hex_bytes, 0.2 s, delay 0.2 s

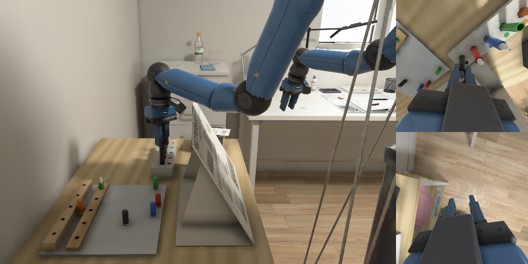R 378 392 1353, -10 95 30, 90 -5 43, 34. L -118 421 1026, 0 100 -1, 76 0 65, 15. Base. Camera 1345, 0 35 94, 100 -1 0

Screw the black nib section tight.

800800800800800800A28800800800804806D70EDB800800800
